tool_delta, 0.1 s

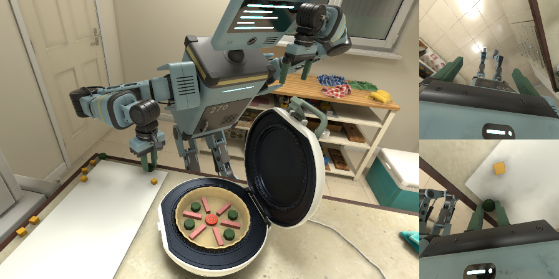R -173 542 640, 0 100 -1, -66 0 -75, 26. L 334 261 851, 0 100 0, -85 0 -53, 110. Base. Camera 571, 4 55 84, 100 -7 0

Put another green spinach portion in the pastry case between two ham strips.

R500500497500500500496 L500500500 B500500500
